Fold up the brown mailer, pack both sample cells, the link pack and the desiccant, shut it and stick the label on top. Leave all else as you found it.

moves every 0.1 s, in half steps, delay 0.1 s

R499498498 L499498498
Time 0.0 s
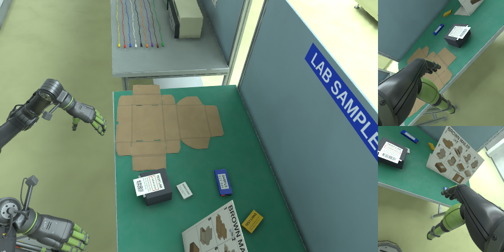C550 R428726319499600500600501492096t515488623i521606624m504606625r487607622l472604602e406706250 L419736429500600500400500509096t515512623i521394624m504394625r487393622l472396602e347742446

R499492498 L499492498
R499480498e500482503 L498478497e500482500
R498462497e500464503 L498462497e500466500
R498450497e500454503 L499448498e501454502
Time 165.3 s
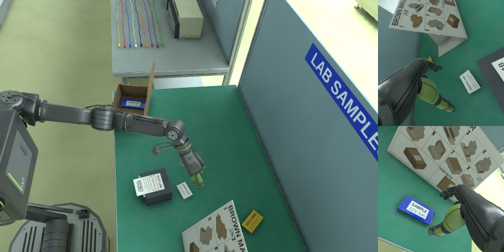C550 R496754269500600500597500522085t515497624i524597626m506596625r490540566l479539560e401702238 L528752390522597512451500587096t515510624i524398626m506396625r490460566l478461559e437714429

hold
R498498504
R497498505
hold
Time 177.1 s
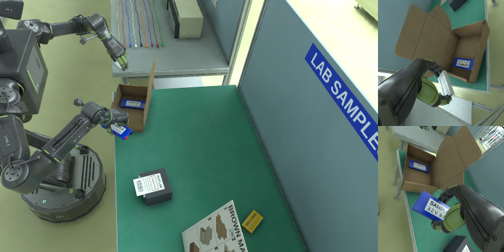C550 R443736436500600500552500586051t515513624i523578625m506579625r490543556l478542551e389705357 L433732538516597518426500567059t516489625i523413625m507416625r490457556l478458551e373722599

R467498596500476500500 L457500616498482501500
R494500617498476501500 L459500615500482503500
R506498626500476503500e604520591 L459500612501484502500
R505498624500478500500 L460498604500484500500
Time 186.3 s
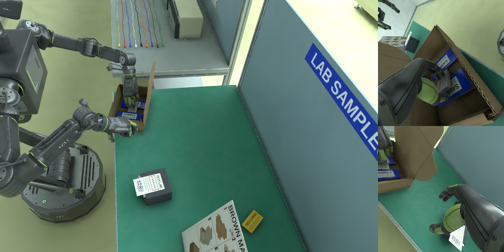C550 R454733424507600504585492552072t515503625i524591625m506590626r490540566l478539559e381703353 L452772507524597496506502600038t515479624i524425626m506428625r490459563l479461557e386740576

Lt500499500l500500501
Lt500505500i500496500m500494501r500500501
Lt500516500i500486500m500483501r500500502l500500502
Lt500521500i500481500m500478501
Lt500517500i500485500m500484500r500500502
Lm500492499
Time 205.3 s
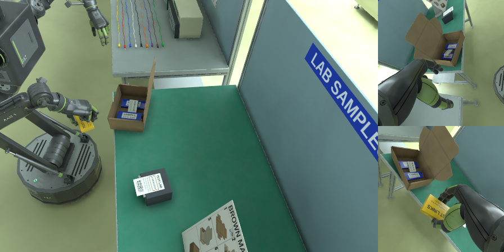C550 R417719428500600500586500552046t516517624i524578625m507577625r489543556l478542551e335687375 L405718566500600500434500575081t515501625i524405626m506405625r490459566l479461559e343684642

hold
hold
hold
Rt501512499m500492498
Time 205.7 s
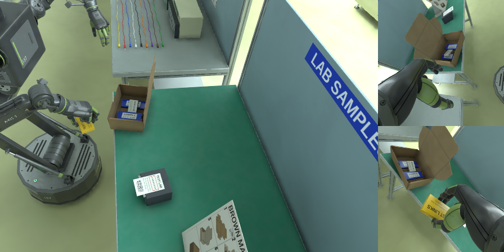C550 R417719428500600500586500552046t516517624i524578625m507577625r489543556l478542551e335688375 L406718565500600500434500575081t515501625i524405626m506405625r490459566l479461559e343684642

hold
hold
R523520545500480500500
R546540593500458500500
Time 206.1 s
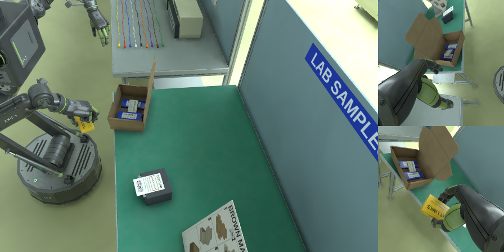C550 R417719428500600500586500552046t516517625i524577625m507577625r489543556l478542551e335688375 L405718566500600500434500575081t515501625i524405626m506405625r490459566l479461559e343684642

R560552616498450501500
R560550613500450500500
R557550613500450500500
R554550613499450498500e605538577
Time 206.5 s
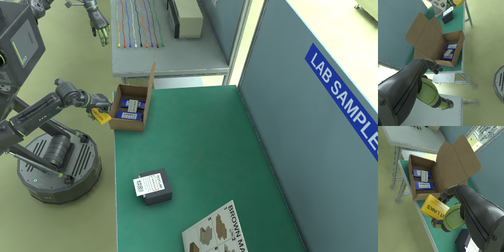C550 R429729449499600500564500577046t516517625i523577625m507577625r489543556l478542551e359699384 L406718566500600500434500575081t515501625i524405626m506405625r490459566l479461559e343684642

R554548613500450497500
R555546610500450497500
R553550608499450498500
R550552601499454498500
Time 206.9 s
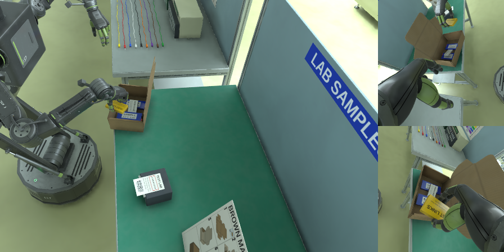C550 R441740473499600500531500595046t516517625i523577625m507577625r489543556l478542551e381707403 L405718566500600500434500575081t515501625i524405626m506405625r490459566l479461559e343684642

R535562569502470499500
R515574532502486499500
R504584505
R499584496
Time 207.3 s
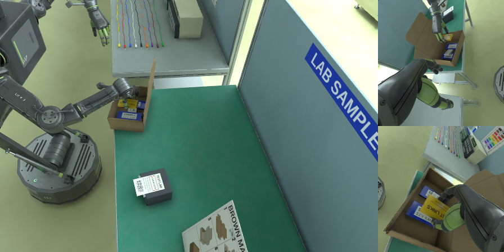C550 R449754489499600500508500600046t516517625i523577625m507577625r489543556l478542551e391712421 L406718566500600500434500575081t515501625i524405626m506405625r490459566l479461559e343683642

R498574497e492526509
R497560500
R499544498
R499532498
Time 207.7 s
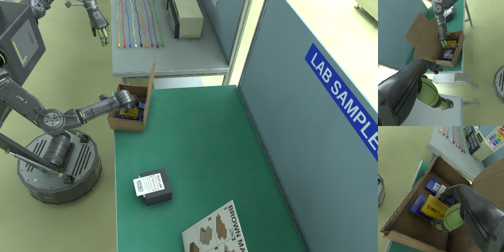C550 R449770489499600500507500600046t516517625i523577625m507577625r489543556l478542551e389718423 L405718566500600500434500575081t515501625i524405626m506405625r490459566l479461559e343684642

R499516498
R498504497
hold
hold
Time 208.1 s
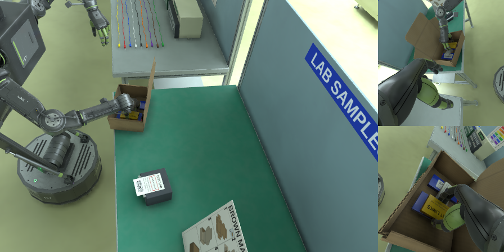C550 R449774489500600500508500600045t516516625i523577625m507577625r489543556l478542551e389720425 L405718566500600500434500575081t515501625i524405626m506405625r490459566l479461559e343684642

R499498498
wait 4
R499498498t500513498
hold
hold
Ri500496500m499494498
Rt500506499i500498500m500497499
Rt500499500i500501500m501500500
Rt500497500i500502500m500502500
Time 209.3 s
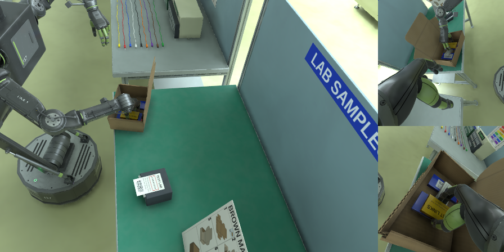C550 R450774489500600500508500600047t516516625i524578625m507577625r489543556l478542551e389720425 L406718566500600500434500575081t515501625i524405626m506405625r490459566l479461559e343684642

Rt500496500i500504500m500504500
Rt499492500i500507500m500508500r500499502l500499502
Rt499494500m500506500r500499504l501497503
Rr501497505l501498505
Ri500503500r500499506
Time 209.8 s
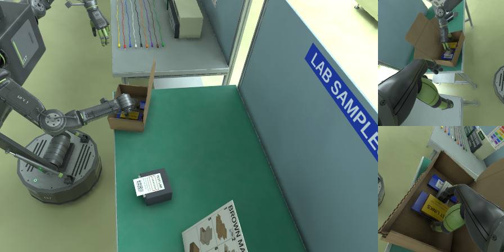C550 R450774489500600500508500600060t516509625i524583625m507584625r490542558l478540553e389720425 L406718566500600500434500575081t515501625i524405626m506405625r490459566l479461559e343684642

hold
Rr500501503l500500502
Ri500502500r500500502
Rr500500502l500500502
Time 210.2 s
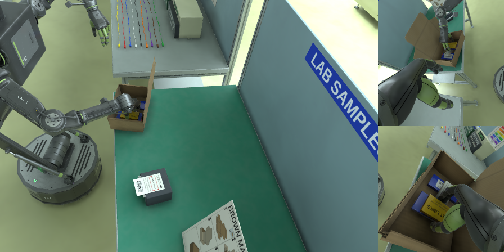C550 R450774489500600500508500600062t515508625i524585625m507585625r490541564l479539557e389720425 L406718566500600500434500575081t515501625i524405626m506405625r490459566l479461559e343684642

Rt500501500
Ri500502500r500500501
Rl501500501
R496498498
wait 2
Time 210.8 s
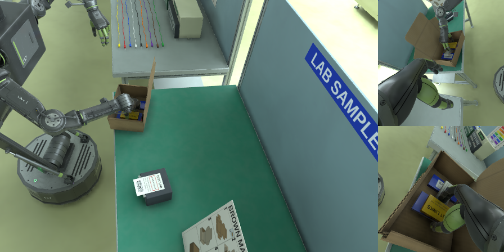C550 R449774489500600500508500600062t515508625i523586625m507585625r490540566l479539559e389720425 L406718566500600500434500575081t515501625i524405626m506405625r490459566l479461559e343684642

R498496497
R498480497i501502500
R498458497i501501500
R498432497i500499500
R496416498
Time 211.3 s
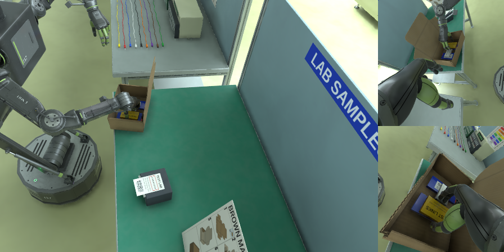C550 R449770489500600500508500600063t515508625i524587625m507585625r490540566l479539560e389719423 L406718566500600500434500575081t515501625i524405626m506405625r490459566l479461559e343684642

R497406500
R497412500i500499500
R498444497
R498478497
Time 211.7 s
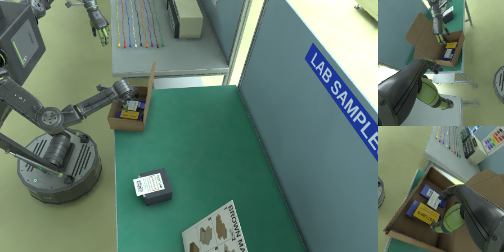C550 R449752489500600500508500600062t515508625i524586625m507585625r490540566l479539560e391712421 L405718566500600500434500575081t515501625i524405626m506405625r490459566l479461559e343684642

hold
hold
hold
hold
Re502500503 Le509522498
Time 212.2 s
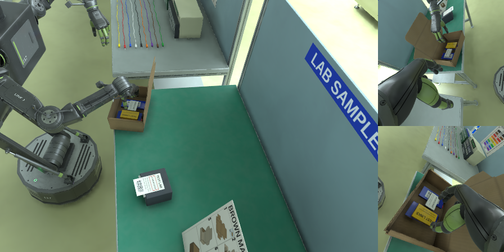C550 R449750489500600500508500600062t515508625i524585625m507585625r490540566l479539560e391711420 L406718566500600500434500575081t515501625i524405626m506405625r490459566l479461559e343684642

L498498497e515544496
Le519562492
R499498498 Le524576486
Le529582479
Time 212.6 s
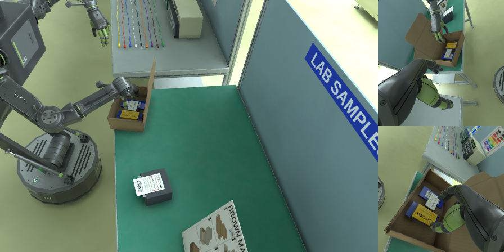C550 R449750489500600500508500600062t515508625i524585625m507585625r490540566l479539560e391711420 L406718566500600499434500575081t515501625i524405626m506405625r490459566l479461559e345691641

Le533584474
Le538582467
Le538576462
Le539572456
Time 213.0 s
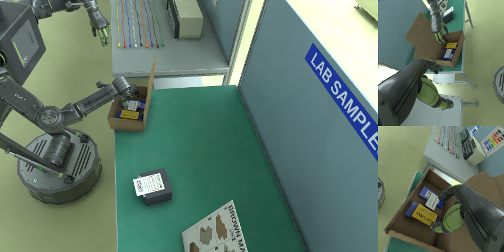C550 R449750489500600500508500600062t515508625i524585625m507585625r490540566l479539560e391711420 L406718566500600499433501575081t515501625i524405626m506405625r490459566l479461559e352709636

Le541568449
Le543564442
Le532544457
hold
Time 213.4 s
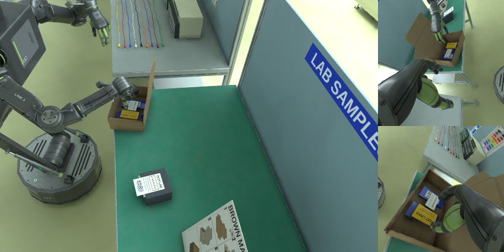C550 R449750489500600500508500600062t515508625i524585625m507585625r490540566l479539560e391711420 L406718566500600499433501575081t515501625i524405626m506405625r490459566l479461559e360724625

hold
L496498498
Re499508506 L496498498500502500500
R497498500e497524515
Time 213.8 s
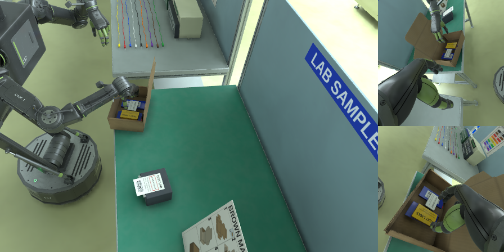C550 R449750489500600500508500600062t515508625i524585625m507585625r490540566l479539560e391711420 L405718566500600500434500575081t515501625i524405626m506405625r490459566l479461559e362727623

Re494538525
Re494542531
Re495540535
R497498500e494538538
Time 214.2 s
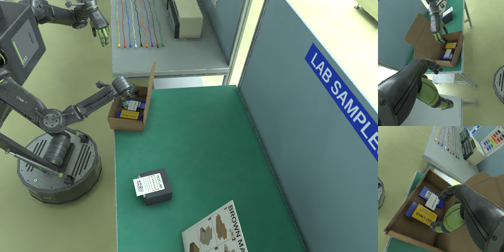C550 R449750489500600500508500600062t515508625i524585625m507585625r490540566l479539560e390718425 L406718566500600499434500575081t515501625i524405626m506405625r490459566l479461559e362727623

Re494536541
Re494534543
hold
hold
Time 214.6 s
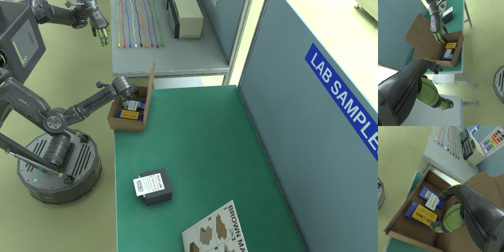C550 R449750489500600501508499600062t515508625i524585625m507585625r490540566l479539560e388726433 L405718566500600499434500575081t515501625i524405626m506405625r490459566l479461559e361727623

R498498497
hold
hold
R489490460510520510500t500501500i500499500m500499501e481516479 L547510491485486507500t500497500i500501499m500503500e496486511
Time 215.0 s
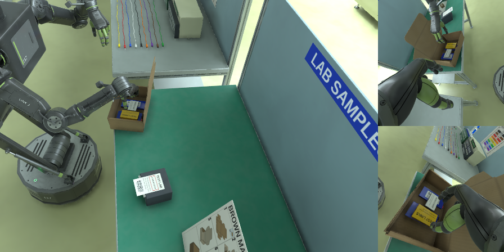C550 R449750489500600500508500600062t515508625i524585625m507585625r490540566l479539560e388726434 L405718566500600499434500575081t515501625i524405626m506405625r490459566l479461559e362727623

R479482422522540518500t500504500i500498500m499498500 L596524485470472514500i499499500m500502500e500486510
R475480405527548522500t500502500 L617532483464468519500t500490501i499503500m500506500r500500498l500500499e519508485
R475480405527548522500t500504500i500497500m500498500 L619534482463466517500t500496500i500505500m500505500r500501500l500500501
R474480406526548523500t499500500i500499500m500500501 L617534483463466517500i500509499m500505500
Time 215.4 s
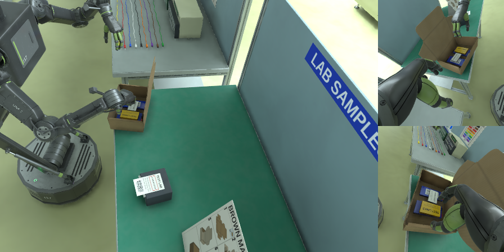C550 R445746474490598516536488593058t515511625i524584625m506583625r490540566l479539560e381732425 L424723562490597478421506561072t515495625i523407626m506409625r490459565l478461559e363726623

R472480407526548523500t500504500i500498500m500498500r500500499l500500499 L614534483463466517500t500500499i500508499m500505500r500500501
R477480411526548523500t500499500i500499500m500499500r500499500l500499500 L614534483463466514500t500498499i500505500m500505500
R484482416526548523500t500504500i500497500m500497500r500500499l500500499 L614534483463466514500t500491499i500506500m500505500
R500486426526548523500t500499500i500499500m501500500r500500501l500500501 L614534483463466517500t500495500m500505500
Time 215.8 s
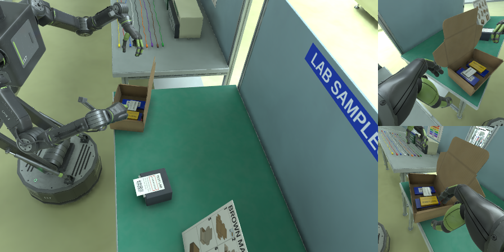C550 R440742455485591540569481570054t515513625i524582625m506582625r490540566l479539559e368736414 L449730558487585450408508538062t515493624i524416625m506415625r490460566l478461560e372732612

R518490439525548521500t500505500i500498500m500498500r500501500l500501500 L614534483463466517500t500494500i500505500m500505500
R539494453526548523500t500499500i500499500m500499500r500500501l500500501 L614536483464466516500t500495500i500505500m500505500
R556496468526548523500t500504500i500497500m500497500r500500499l500500499 L606534485466468515500m500505500
R573498480525548521500t500501500r500499500l501500500 L565522489479478509500t500499500i500501500m500501500
